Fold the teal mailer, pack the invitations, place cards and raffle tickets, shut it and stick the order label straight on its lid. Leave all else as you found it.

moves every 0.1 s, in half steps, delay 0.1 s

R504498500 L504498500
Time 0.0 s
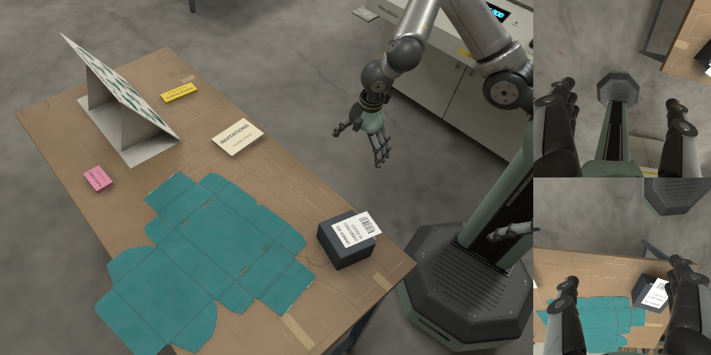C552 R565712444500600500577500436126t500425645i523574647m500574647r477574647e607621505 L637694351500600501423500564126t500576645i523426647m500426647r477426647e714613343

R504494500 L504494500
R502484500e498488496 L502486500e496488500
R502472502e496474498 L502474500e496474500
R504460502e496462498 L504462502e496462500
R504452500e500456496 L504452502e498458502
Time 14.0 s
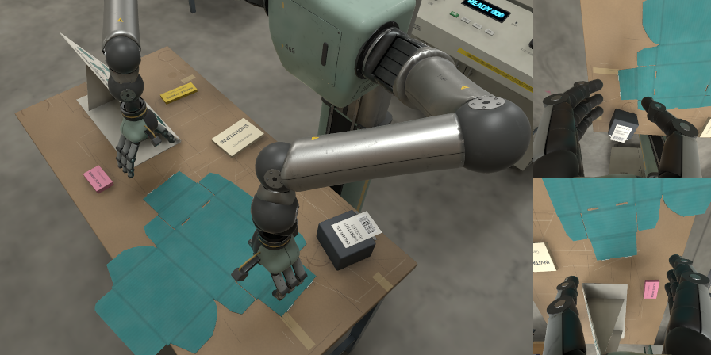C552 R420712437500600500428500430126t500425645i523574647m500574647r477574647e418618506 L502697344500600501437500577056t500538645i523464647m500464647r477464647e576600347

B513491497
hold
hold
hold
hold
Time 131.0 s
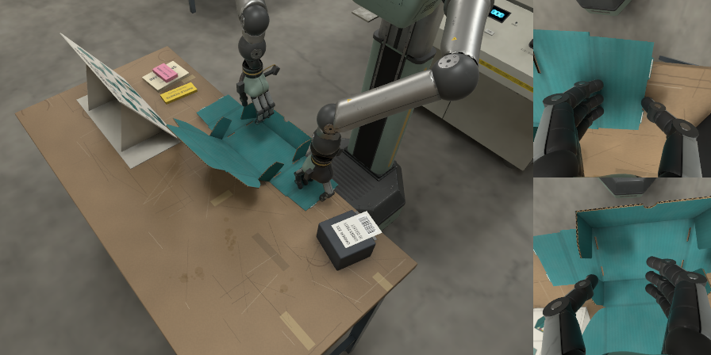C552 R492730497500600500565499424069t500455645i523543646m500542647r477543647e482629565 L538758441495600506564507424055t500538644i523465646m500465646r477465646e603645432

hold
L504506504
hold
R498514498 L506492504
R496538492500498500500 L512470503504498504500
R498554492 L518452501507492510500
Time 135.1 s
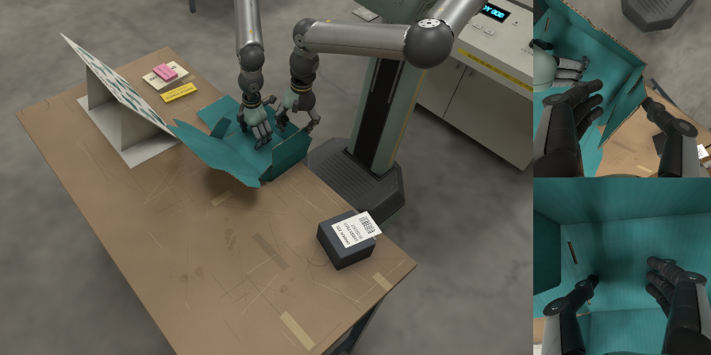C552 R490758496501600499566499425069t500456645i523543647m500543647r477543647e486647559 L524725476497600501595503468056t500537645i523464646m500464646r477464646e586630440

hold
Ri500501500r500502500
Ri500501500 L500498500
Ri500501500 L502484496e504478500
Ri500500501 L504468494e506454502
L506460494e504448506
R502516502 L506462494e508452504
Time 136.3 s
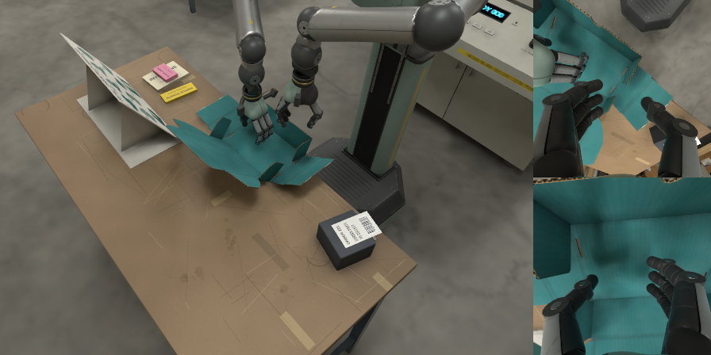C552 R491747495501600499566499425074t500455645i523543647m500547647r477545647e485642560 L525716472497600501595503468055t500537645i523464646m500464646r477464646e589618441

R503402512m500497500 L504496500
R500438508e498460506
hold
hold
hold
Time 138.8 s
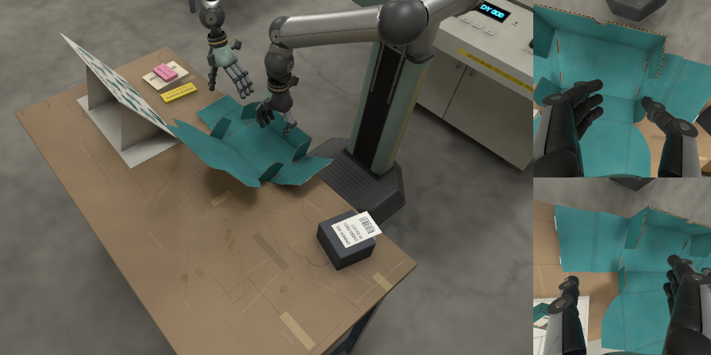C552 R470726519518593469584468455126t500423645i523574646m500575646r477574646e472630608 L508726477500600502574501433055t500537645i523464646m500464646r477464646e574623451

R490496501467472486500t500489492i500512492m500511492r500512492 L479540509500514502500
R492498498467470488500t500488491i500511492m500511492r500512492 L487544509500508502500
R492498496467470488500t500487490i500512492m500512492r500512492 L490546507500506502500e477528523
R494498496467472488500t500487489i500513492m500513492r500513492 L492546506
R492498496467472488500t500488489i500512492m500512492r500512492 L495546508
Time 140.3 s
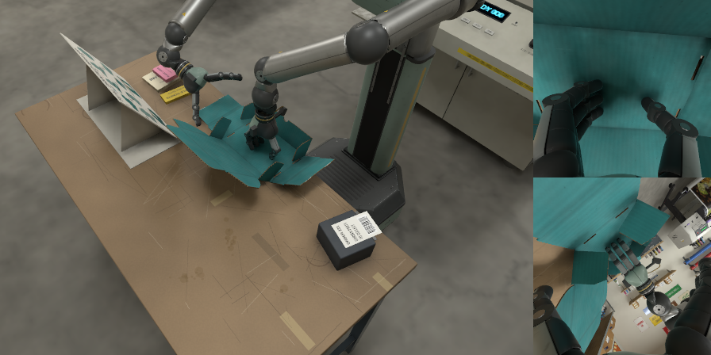C552 R464737512574541447567446551126t500398625i523601630m500603628r477602629e476658590 L500758482499600501567502425056t500538645i523464646m500464646r477464646e562645464

R505528488
R502508496 Li500499501m500499501
Lt500499501r500499501
hold
Lr500498501
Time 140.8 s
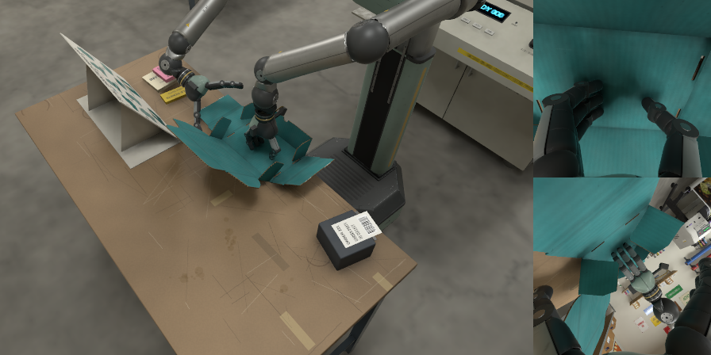C552 R465742510574541446567446551126t500398625i523601630m500603628r477602629e479665584 L500758482499600501567502425056t500538644i523465646m500465646r477465646e561645464

hold
R502498496 Li500498501
R500496494 Lt500499501m500498501
hold
Lr500497501
Li500498501
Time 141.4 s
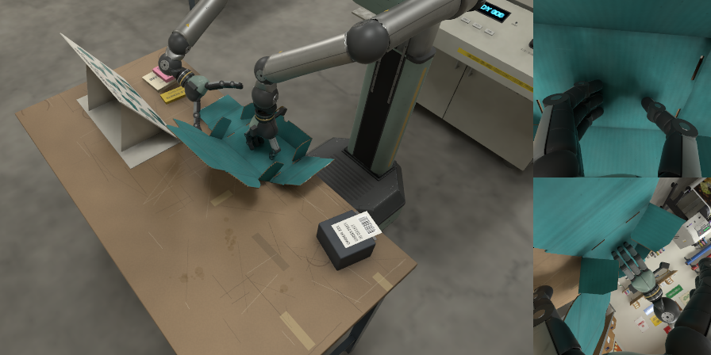C552 R464742510574541446567446551126t500398625i523601630m500603628r477602629e480665584 L500758482499600501567502425056t500538645i523464646m500464647r477465647e561645464

hold
R511500487500494500500
R530498468500484500500
R543498455500478500500
R543500455500478502500
R538502474495478508500 L504520500r500497500
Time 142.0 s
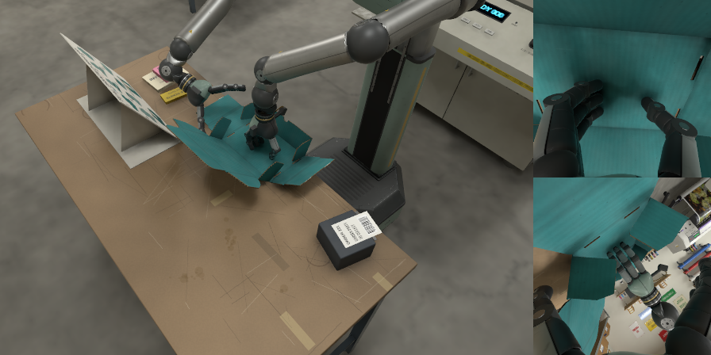C552 R469742504579541453562446558126t500398625i523601630m500603628r477602629e483667575 L500758482499600501567502425055t500537645i523464647m500464647r477465647e562645464

R528506504487480517500
R520510525483484523500 Li500498501
R518512529482484525500
R514512527482486525500
R511514523480488525500
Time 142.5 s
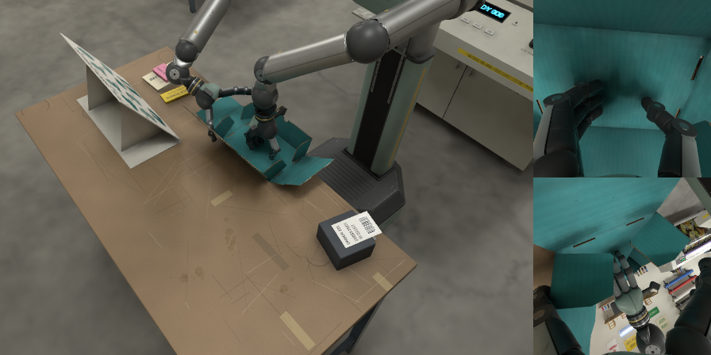C552 R476744505578549462558464573126t500397625i523601630m500603628r477602629e480660578 L500758482499600501567501425055t500538645i523465647m500465647r477463647e561645464

R509514519478488525500 Lm500497500
R507514520478488525500
R507514518477492523500 Li500497500r500499500
R509518515475496524500
R512518507475502522500e493504553 Li500497501r500500501
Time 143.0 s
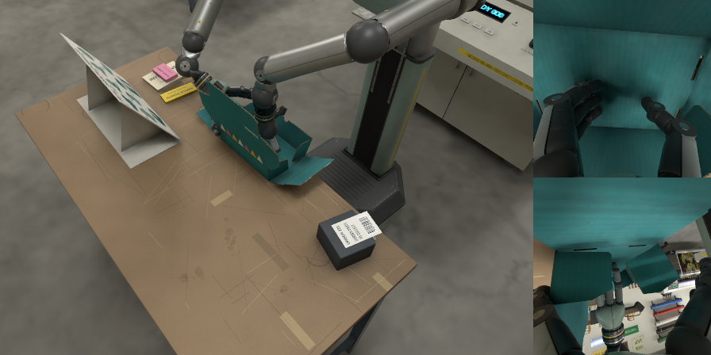C552 R478749511569559458555494583126t500397625i523601630m500603628r477602629e475652588 L500758482499600501567501425056t500538645i523464647m500463646r477463647e561645465

R514518499475510518500e496522560 Li500497501
R517516491477518511500 Lm500499501r500501501
R523510483482526505500
R523502485490524499500t500500501
R516498493494512498500 Li500496501
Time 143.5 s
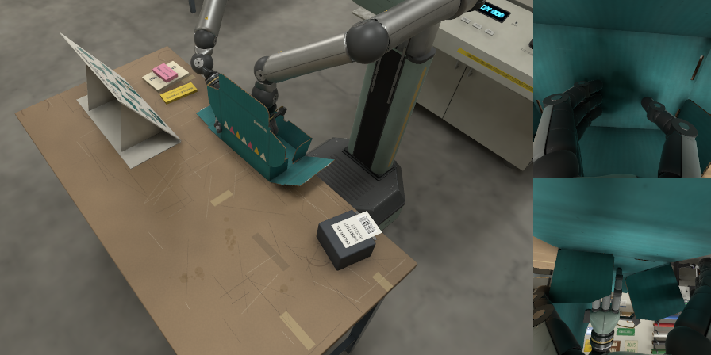C552 R481754509555557439564518574126t500397624i523601630m500603628r477602629e474657603 L500758482499600501567501425057t500538645i523465646m500463647r477463647e561645464

Rt500501501 Lt500499500r500501500
Lm500499501
R508500496500500502500t500503502
Rt500503502r500501499 Lt500499500i500495501
R508498498 Lr500501500
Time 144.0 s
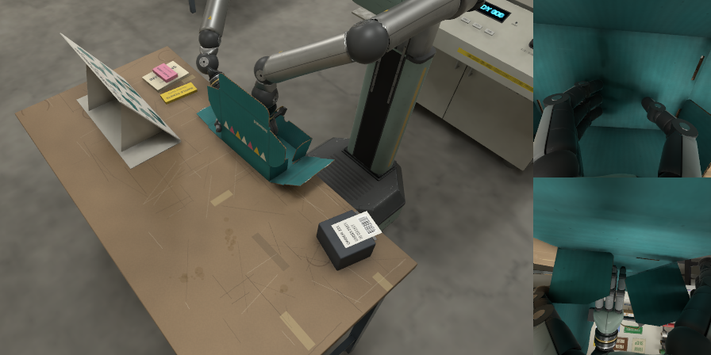C552 R482754509552555435569519570126t500397624i523601630m500603628r477602629e474658606 L500758482499600501566502425057t500538645i523465647m500464647r477463647e562645464

R506498496500500498500t500501501i500497502m500497502
R505494492504502492500i500494504m500494504 Lm500499501r500502500
R503490486507502488500r500500501
R501488482509502485500i500495503m500494503r500500501 Lt500498500i500494501
R499488480509502483500t500503502i500501500m500500501r500497503
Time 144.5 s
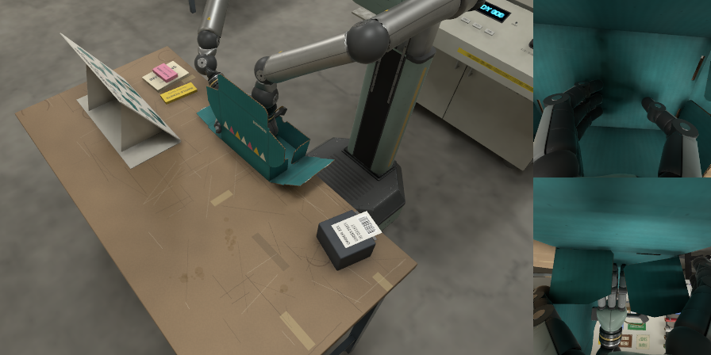C552 R482752507555553436570512570126t500397624i523596633m500597632r477605627e474659605 L500758482499600501567502425057t500538645i523465647m500464647r477464647e562645464

R499488482509502481500t500504503i500501500m500501500r500493505
R499490484507502486500t500504504i500499500m500500501r500493505
Rt500504504i500498501m500498501r500498502
hold
R506498494502498498500 Li500493501
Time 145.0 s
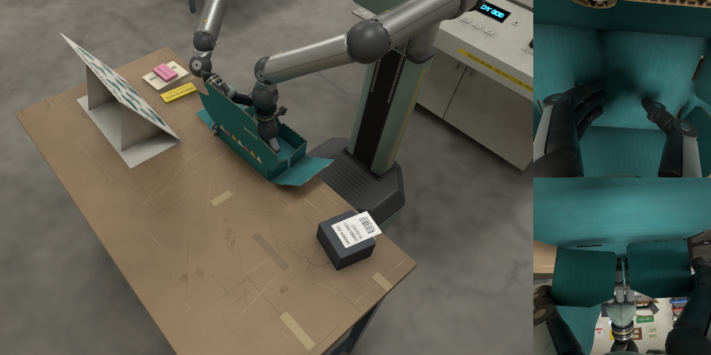C552 R481750505559550437573501569126t500398626i523594634m500598632r477599632e475660602 L500758482499600502567502425057t500538645i523465647m500464647r477464647e562645464

Rt500503502r500499500 Lm500500501
Rm500497502 Lt500497501
hold
Rt500502502
hold
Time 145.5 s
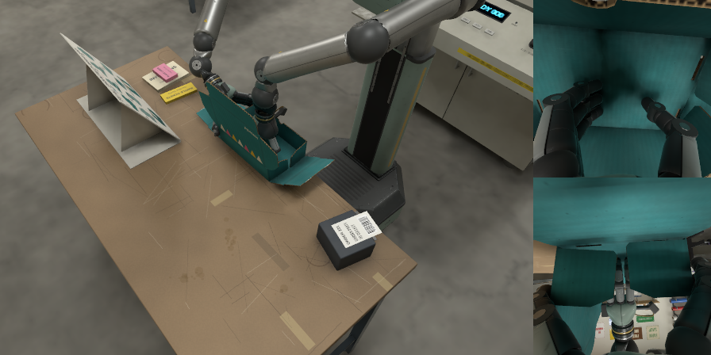C552 R481750505559550437573501569126t500400626i523595634m500597632r477598632e475660602 L500758482499600501567502425057t500538645i523464647m500463647r477464647e562645464

Lm500501500
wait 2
L504512500t500496500i500501500m500503500r500503500
L504504500t500494500i500504500m500505500r500505500
L504496500i500505500e496494502
Rm500496503 L506484500i500505500m500505500r500504500e496482500
Ri500499500m500495503 L504446502t500496499i500502500m500502500e503466490
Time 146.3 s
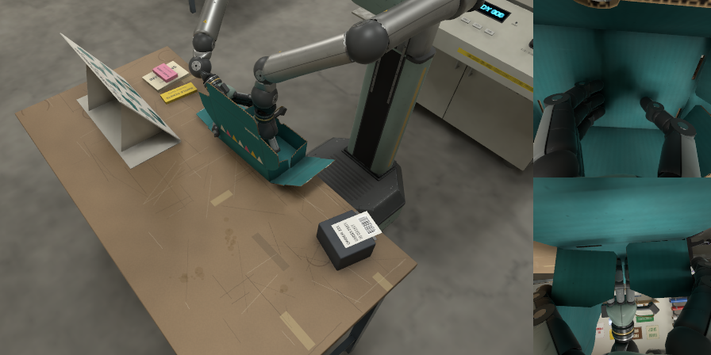C552 R481750504560550437572501569126t500400626i523595634m500597632r477599631e475660601 L500758482500600501567501425050t500535645i523466647m500467647r477468647e561644464

Rr500499500 L504408500t500488497i500506499m500507499r500507499e509444481
Rm500497502 L504392500t500499500i500502500m500502500r500501500e511432485
Rt500503502i500499501r500499501 L508396498r500499500
R502500500t500504503i500498501m500497501r500498501 L527410482504496502500
Rt500504503i500497502m500497502r500498502 L548428463506494504500m500499500
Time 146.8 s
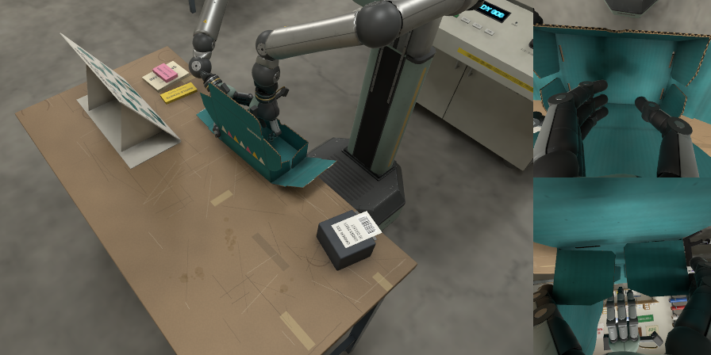C552 R481750504560550438572500569126t500401627i523593634m500594634r477598632e475660601 L501735481499600501566502425040t500529644i523471646m500471646r477472646e565629459

Rt500504503m500497502 L569454448508494507500
Rt500505504i500497502m500495503r500497502 L584478437509492509500
L590490434511490509500e606496429
Rt500505504i500497502m500494504r500497502 L588494434510492507500e612500437
Rt500505504i500497502m500494504r500497502 L586494437510492507500e615504447
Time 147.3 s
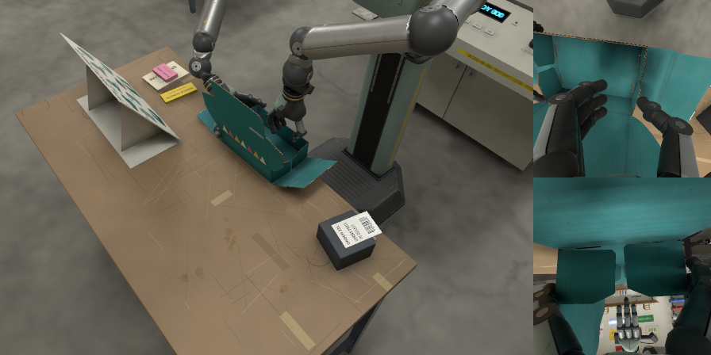C552 R481750504560550438572500569126t500404630i523590636m500592635r477594635e475660601 L519724467491599508571512431043t500531645i523470647m500470647r477470646e590622439

Ri500497501 L588494434511492509500e620506457
Rt500502501i500499500m500495502r500499500 L588498436511492509500e622510466
Rt500500501 L588500434511490511500
Rt500501501m500496502r500500499 L586510435511488513500
Rm500498501 L584524435513488515500
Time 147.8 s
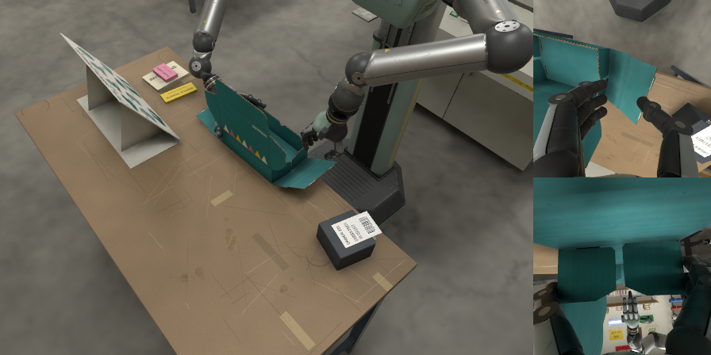C552 R481750504560550438572500569126t500406632i523587638m500589637r477591636e475660601 L542723449480597516575525438043t500531645i523470647m500470647r477470646e625624428

Rt500502501i500501500m500499501r500501499 L578538435515488517500
Rt500501501 L572550439513488519500e597536512
Rm500500501 L555568455509490515500e557532511
L534584472504494508500e514544503
L517600487500496500500
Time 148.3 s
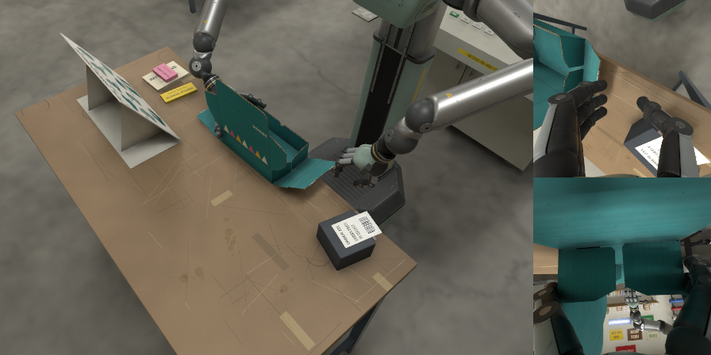C552 R481750504560550438572500569126t500405631i523588637m500590636r477592635e475660601 L561735433464590524575544450043t500531645i523470647m500470647r477470646e653634430

Rt500501501i500501500 L504594500498498496500
Rm500499500 L500558504
Rr500501499 L500518504498500498500
hold
hold
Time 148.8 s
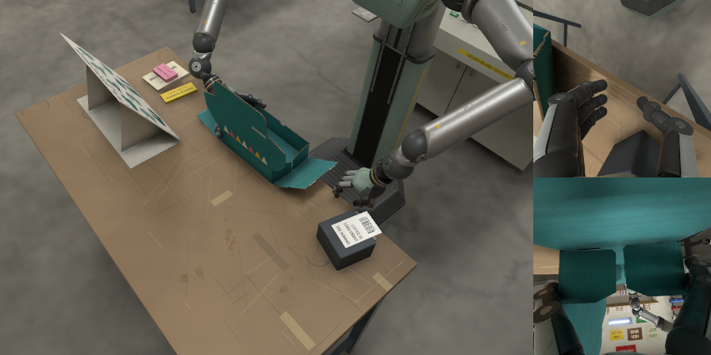C552 R481750504560550438572500569126t500405631i523589637m500591636r477592635e475660601 L563754431465591523576543452043t500531645i523470647m500470647r477470646e648642429

hold
hold
R500500504 L500498500
L498498500
hold
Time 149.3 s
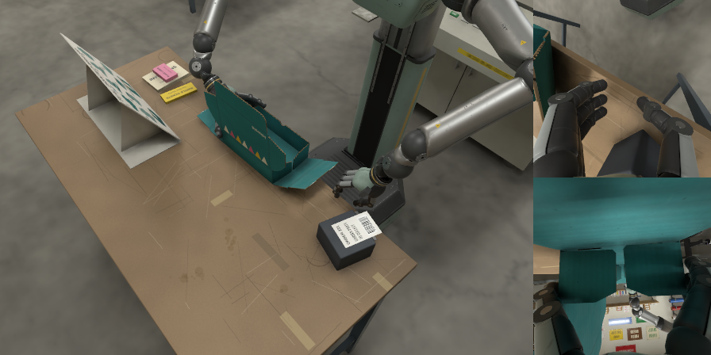C552 R481750504560550438572500569126t500405632i523589637m500591636r477592634e475660601 L563754431465591523577542451043t500531645i523470647m500470647r477470646e648642429

L500498502
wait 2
L485496511507510510500
L467494522513522517500
L459494525517528521500
L459492525517526521500
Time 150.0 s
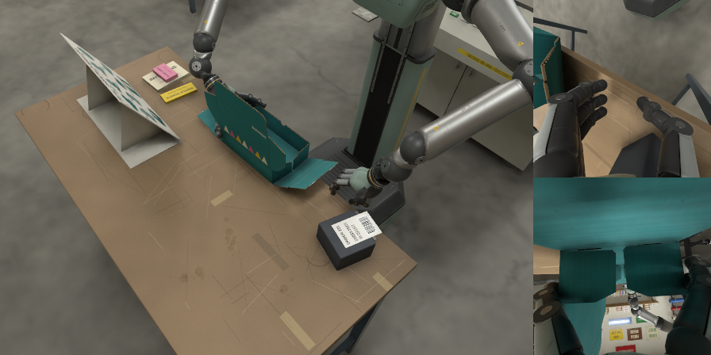C552 R481750504560550438572500569126t500405632i523589637m500591636r477592634e475660601 L560753432462588528572547449043t500531645i523470647m500470647r477470646e646643428

L460488529515522519500
L460482531513516517500
L458474535515508515500
L456468535517502517500
L458468539521500519500e488514501
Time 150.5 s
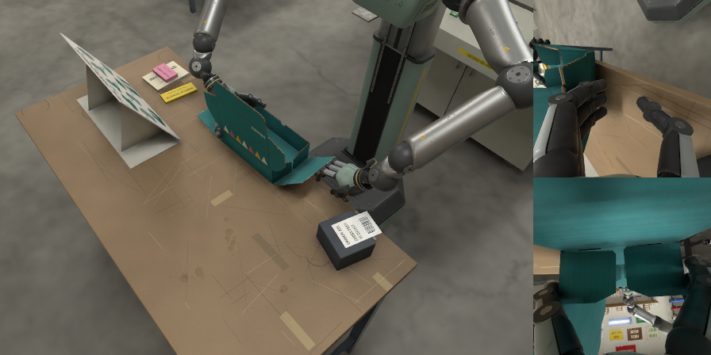C552 R481750504560550438572500569126t500405632i523589637m500591636r477592634e475660601 L547749441454574550550567446043t500531645i523470647m500470647r477470646e639647428

L458470541523500521500
L459472543521498519500
L459478545517498517500
L459484549513500513500
L461488546508500507500
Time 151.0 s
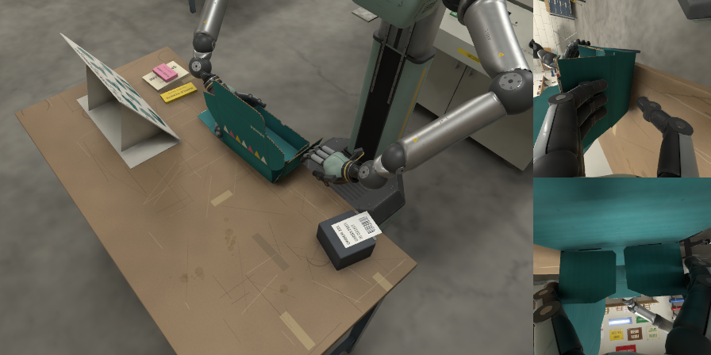C552 R481750504560550438572500569126t500405632i523589637m500591636r477592634e475660601 L537742451444556561538583459043t500531645i523470647m500470646r477470646e637652429

L474492530
L491496513
Li500499500
hold
hold
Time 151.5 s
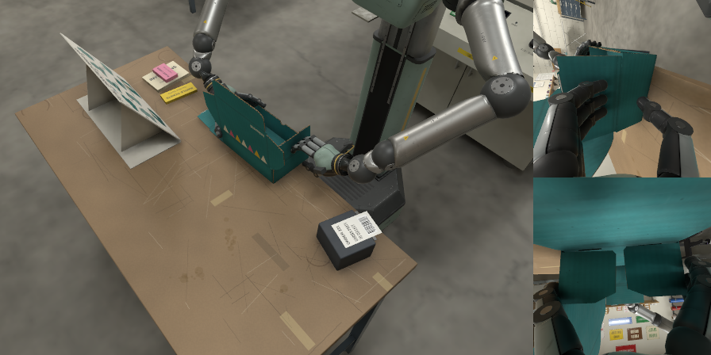C552 R481750504560550438572500569126t500405632i523589637m500591636r477592634e475660601 L530740458442550564534586463043t500531645i523471647m500471646r477470646e635655429

hold
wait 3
Rt500503502i500497501m500497502r500497502 Lr500499501
Rt500509506i500493503m500493504r500493504
Rt500516510i500490505m500489506r500488507 L502498504
Rt500517509i500490504m500489505r500489506
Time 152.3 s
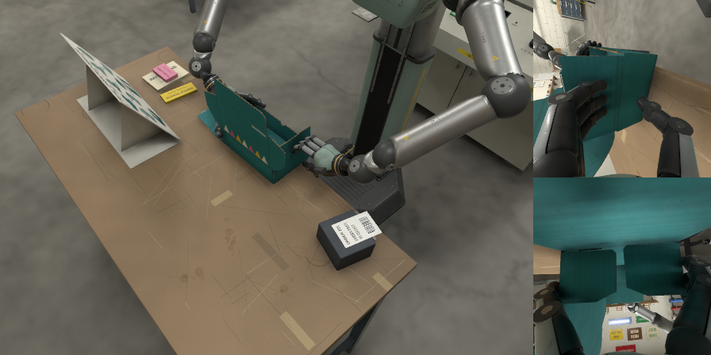C552 R481750504560550438572500569126t500408634i523585639m500588637r477589636e475660601 L530740458442550564534587463043t500531645i523470647m500470646r477471647e635655429

Rt500516508i500489505m500489505r500490505 L495498510r500498500
Rt500513506i500489505m500490505 L483500523
Rt500511505m500491505 L476500534498502500500
Rt500510505 L476500534496502498500
Rt500509505 L480500531489500491500r500496501
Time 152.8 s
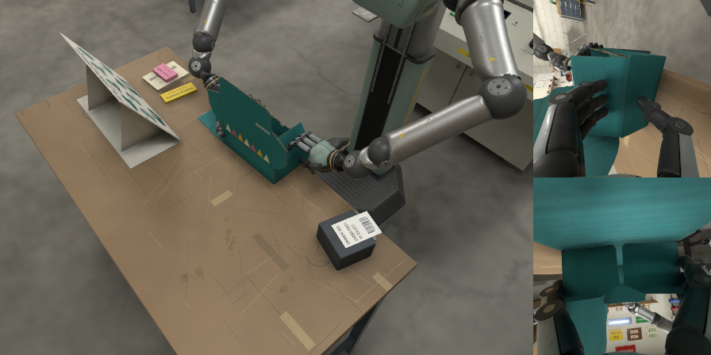C552 R481750505560550438572500570126t500412636i523582641m500585639r477585639e475660601 L526740462442551564534586463042t500531645i523470646m500471646r477472646e633656429

Rt500509505i500489505r500492504 L485500523481500483500r500495501e462472494
Rt500508505m500492504 L491500515475502478500m500498501e458462495
L491502515472502474500e454466499
Rt500508504m500493503 L491504515472500474500r500501500e448468501
Rt500508504m500494503 L493506512472500476500r500502500
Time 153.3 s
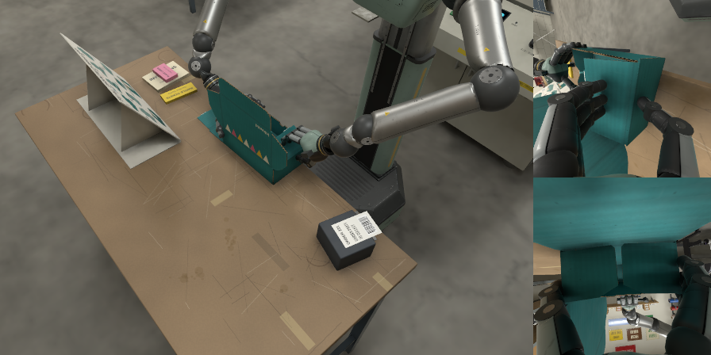C552 R481750505560550438572499570126t500410635i523581642m500585640r477584639e475660601 L523740466453571552548570447043t500532645i523470646m500471646r477468647e625649428

Rt500507504m500495502r500494503 L493510510470500474500
Rm500496502 L493512510472500474500
Ri500489504 L493512510472502474500
L495514508470502474500
L495518508470500474500m500499500
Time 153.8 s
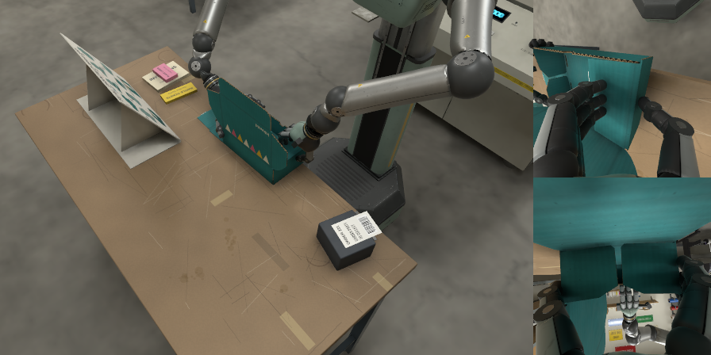C552 R481750505561550438572499570126t500410635i523581642m500585639r477584639e475660600 L522743468470589533560545434045t500532645i523470647m500470647r477469647e609642430

L495520508470500474500e406484538
Ri500489505m500497502 L496524506472500476500r500501500e409486544
Rr500493504 L496528504472500476500t500498500m500501500
L496532504470500474500
Ri500487505 L498536504470500474500t500497500i500501501
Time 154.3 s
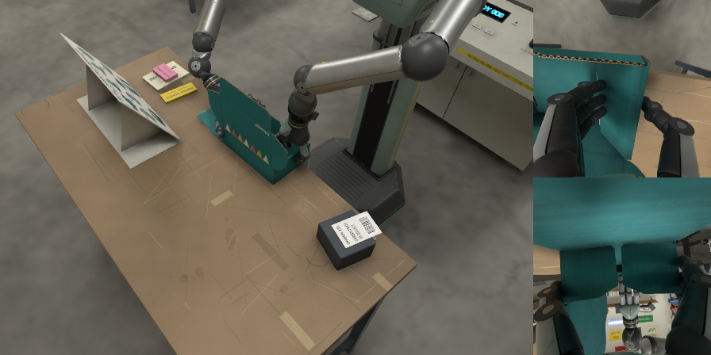C552 R481750505561550438572499570126t500410635i523581642m500585639r477584639e475660600 L521749469494600507567509426047t500533645i523469646m500469647r477470647e587638440

L498526502477500481500i500501500r500501499
Ri500489504m500497501 L502514502487500491500t500496499
Ri500490504m500498501 Li500502500m500501500
Rt500507504i500491504 Lt500495499
L502500500
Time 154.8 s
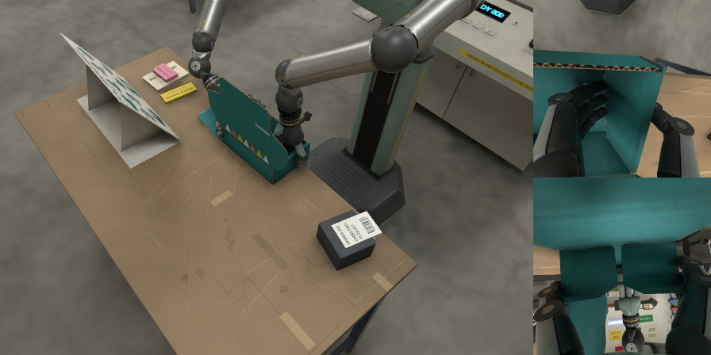C552 R481750505561550438572499570126t500410635i523580642m500585639r477584640e475660600 L521754469505600493567491426046t500533645i523470647m500469647r477470646e573640450

Lt500497500r500500501
L504500500496500506500t500499500i500501500r500503501
Rm500498501 L508500498489500515500r500504501
L510500497483500519500t500499500r500505500
L512498495481500521500r500506500
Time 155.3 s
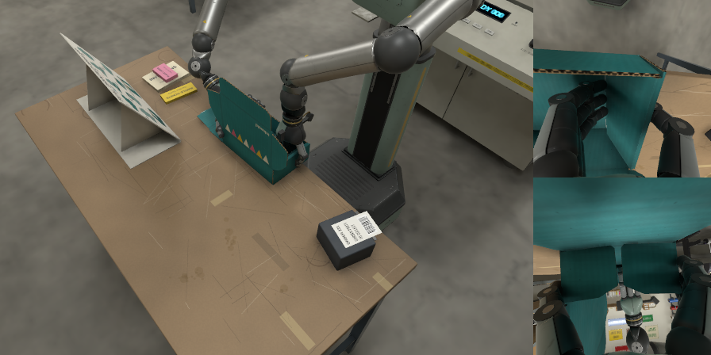C552 R481750505561550438572499570126t500410635i523581642m500585639r477584640e475660600 L521754469499599488568492427045t500533645i523470647m500470647r477472647e575640449

L510498497483500521500r500506500
Rt500506504i500492503 L510498495483500521500r500506500
L510500495485500517500t500494499i500504499m500504499r500503499e502498498
L510500497493500510500
L508498498496500506500t500494498i500505499m500504499r500502498
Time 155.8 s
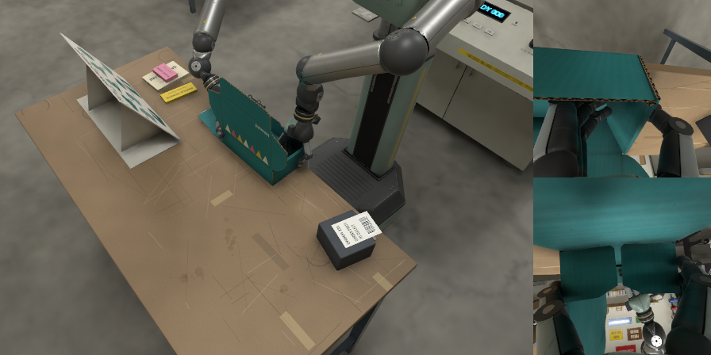C552 R481750504560550438572499570126t500409635i523580642m500585639r477584640e475660600 L523754468481595474569493428041t500530645i523470647m500472646r477478647e578639446

Ri500494502m500499500r500494502 L508498496496500502500t500495499m500503500r500503499
Rr500495502 L508498494496500502500i500505499
Ri500495502 L506500496496500504500
Ri500494503 L508500496496500504500t500498500i500505500m500502500r500503500
Rt500507504i500493503m500499501r500494503 L508498496i500505500
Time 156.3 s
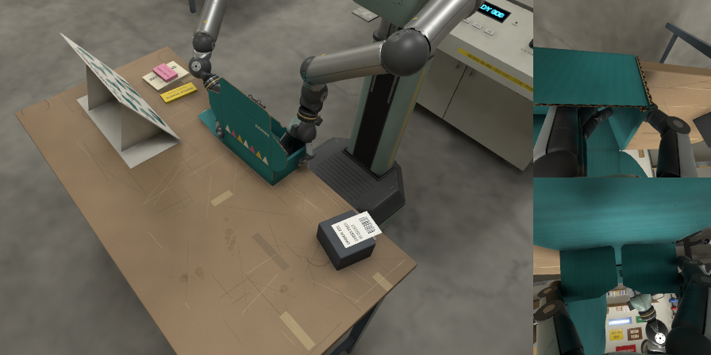C552 R481750504560550438572499569126t500409635i523580642m500585639r477584640e475660600 L524754467478593471569494428032t500525644i523472646m500475646r477479646e579639446

L506498496498500502500t500498500m500502500
Lt500498500i500505499m500502500r500503499
Lt500498500m500502500r500504499
Lt500498500i500505499m500503500
Lt500497499i500505499r500504499
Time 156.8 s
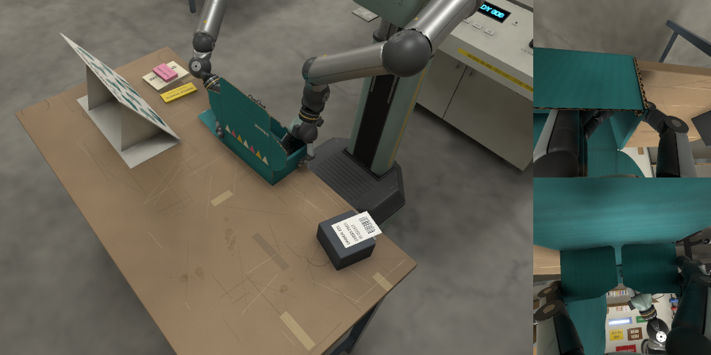C552 R481750504560550438572499569126t500410635i523580642m500585639r477584640e475660600 L524753466477592470569494428027t500522644i523475646m500477646r477481646e579639445

Lt500496499i500505499m500503499r500505499
Lt500496499i500506499m500503499r500505499
Lt500495499m500504499r500505499
Lt500495499i500505499r500506499
Lt500494499i500505499m500504500r500506499
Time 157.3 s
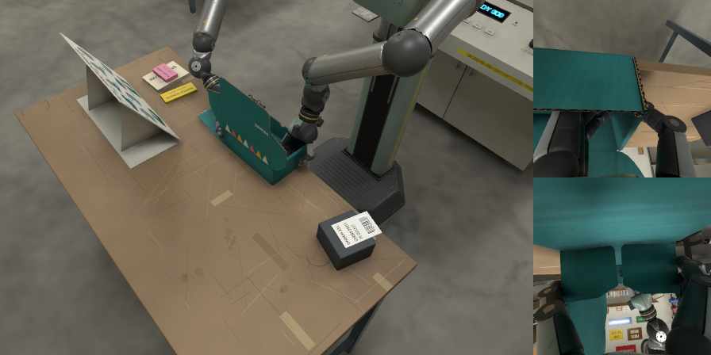C552 R481750504560550438572499569126t500410635i523580642m500585639r477584640e475660600 L524753466477592470569494428020t500519643i523479646m500481645r477484646e579639445

Lt500493498i500505499m500504499r500506498
Lt500492498i500505499m500504499r500507498
L502498502t500491497i500505499m500504499r500507498
Lt500491497m500504499r500507498
Lt500490496i500504499m500504499r500507498
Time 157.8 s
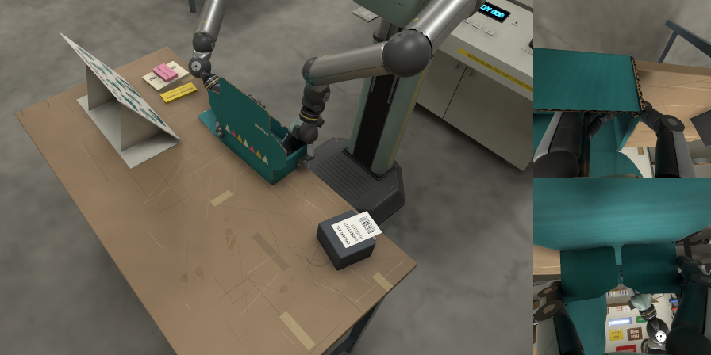C552 R481750504560550438572499569126t500410635i523580642m500585639r477584640e475660600 L524754466477592470569494428013t500516643i523484645m500485645r477487646e579639445

Lt500489496m500504499r500508498
Rm500499500r500493504 Lt500488496i500503500r500508498
Li500505499m500504500r500508498
Lt500488495i500505498m500505499r500508497
Lt500487495i500505499m500505499r500509497
